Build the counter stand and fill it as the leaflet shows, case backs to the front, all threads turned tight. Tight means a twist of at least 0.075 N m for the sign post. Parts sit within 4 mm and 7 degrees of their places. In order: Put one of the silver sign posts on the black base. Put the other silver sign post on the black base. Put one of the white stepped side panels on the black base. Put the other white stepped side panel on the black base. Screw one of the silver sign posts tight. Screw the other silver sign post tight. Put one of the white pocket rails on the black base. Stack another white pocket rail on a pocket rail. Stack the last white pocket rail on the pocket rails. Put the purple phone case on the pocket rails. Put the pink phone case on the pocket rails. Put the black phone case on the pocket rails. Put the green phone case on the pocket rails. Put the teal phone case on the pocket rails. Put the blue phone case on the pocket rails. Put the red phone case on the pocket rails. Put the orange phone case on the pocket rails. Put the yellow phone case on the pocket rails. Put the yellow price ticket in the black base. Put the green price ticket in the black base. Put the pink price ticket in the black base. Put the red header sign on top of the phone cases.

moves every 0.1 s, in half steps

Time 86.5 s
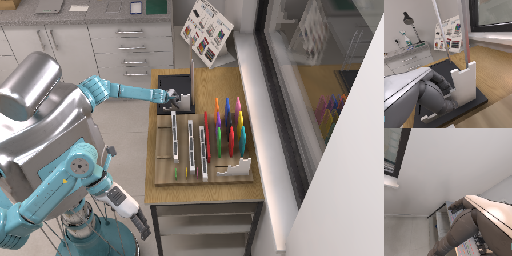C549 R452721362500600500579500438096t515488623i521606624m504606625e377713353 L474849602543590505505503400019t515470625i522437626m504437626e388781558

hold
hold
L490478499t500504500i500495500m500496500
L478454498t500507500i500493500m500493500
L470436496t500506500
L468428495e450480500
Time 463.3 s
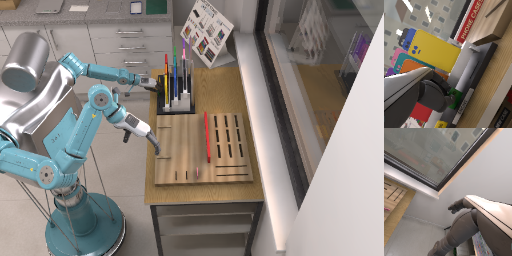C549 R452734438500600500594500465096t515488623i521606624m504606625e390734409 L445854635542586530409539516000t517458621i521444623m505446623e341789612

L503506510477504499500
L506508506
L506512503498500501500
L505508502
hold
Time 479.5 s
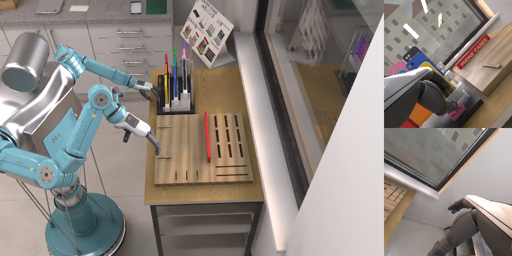C549 R452734438500600500594500465096t515488623i521606624m504606625e390734409 L443843605542591499410542508025t515474625i521433625m504434625e337778617

L530492406499496519500
L558494411501494518500
L578496422500496516500
L587496431499496514500
L593496437498496513500e630516499
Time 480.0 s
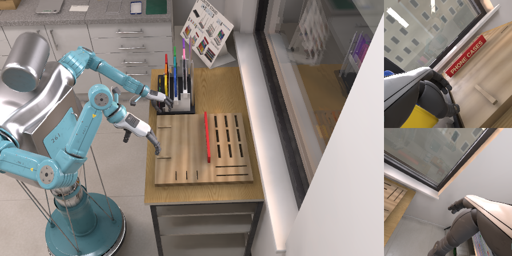C549 R452734438500600500594500465096t515488623i521606624m504606625e390734409 L460842584528596500404528504037t515479625i521427626m504427625e358784620

L593494437500496512500
L592494440501496513500
L594494439500496512500
L596494438500496512500
L595494436500498512500
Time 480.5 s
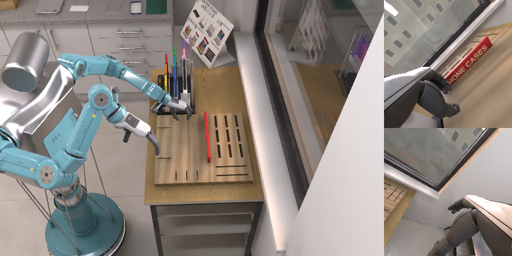C549 R452734438500600500594500465096t515488623i521606624m504606625e390734409 L484842568517599501401517500037t515479625i521427626m504427625e389790611

L595492436498498513500
L597492435497496511500
L594492434499496510500
L590494436500496509500
L577494448499498507500
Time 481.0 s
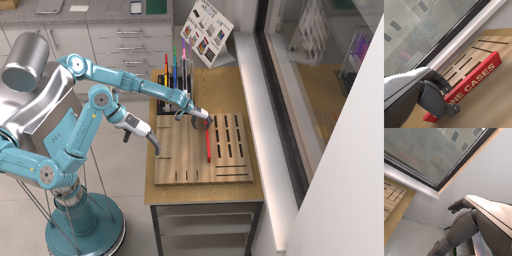C549 R452734438500600500594500465096t515488623i521606624m504606625e390734409 L507841552505600501400505497037t515479625i521427626m504427625e413795587

L558494461498498505500
L534496479
hold
hold
hold
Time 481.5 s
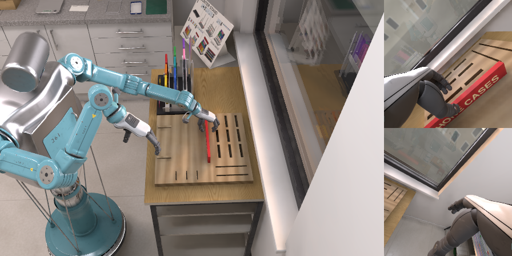C549 R452734438500600500594500465096t515488623i521606624m504606625e390734409 L513840548504600500400504497037t515479625i521427626m504427625e421792577

L500500500500500500500
L500500500
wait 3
L496512500
L493526499
L493532499
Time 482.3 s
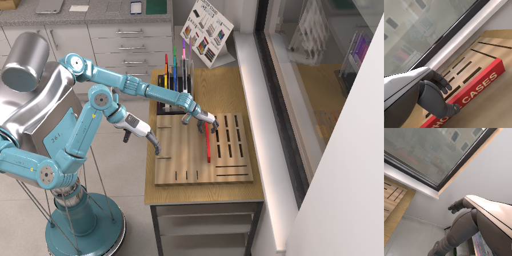C549 R452734438500600500594500465096t515488623i521606624m504606625e390734409 L512844548504600500400504497037t515479625i521427626m504427625e420793577

L496532500
L496532500
L495530498
L497518499
hold
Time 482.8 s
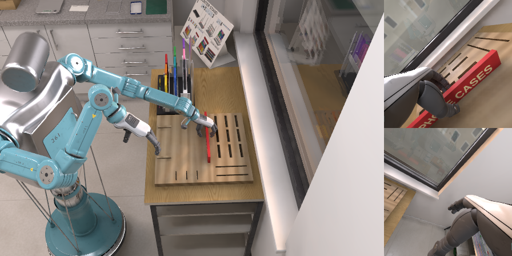C549 R452734438500600500594500465096t515488623i521606624m504606625e390734409 L511850548504600500400504497037t515479625i521427626m504427625e418795576

L500500500
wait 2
Lt500492501i501505501m499505501
Lt501486498i501510498
Lt501485498i501510498m499505501
Lt502484497i500510498m500505501
Lt502487497i499510497m500505501
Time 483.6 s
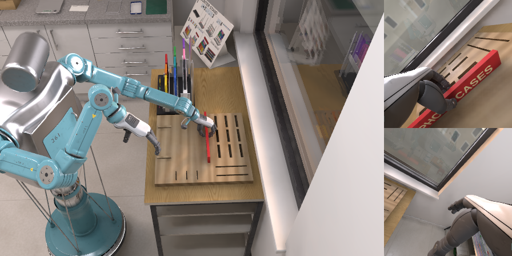C549 R452734438500600500594500465096t515488623i521606624m504606625e390734409 L511850548504600500400504497014t516464623i522438624m503432627e418795576

Lt502487497i499510497m500505501
Lt502485495m501506499
Lt501484495m501507499
Lt501483494m501508498
hold
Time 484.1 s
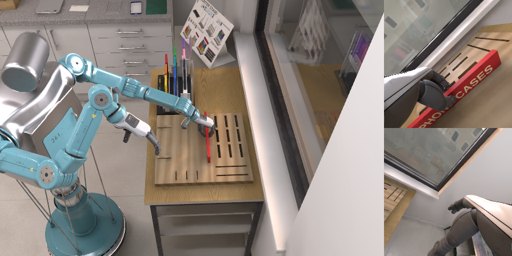C549 R452734438500600500594500465096t515488623i521606624m504606625e390734409 L511850548504600500400504497007t517459623i522438624m504437628e418795576

Li499511496m500508497
hold
hold
L500474500
L501444502
L500416504
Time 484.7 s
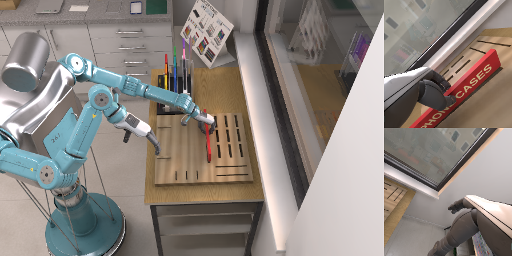C549 R452734438500600500594500465096t515488623i521606624m504606625e390734409 L511843548504600500400504497007t517459623i522438624m504438628e419794578

L497402511
L494398526
L490400544e505464550
L490404556e501460555
L489406559
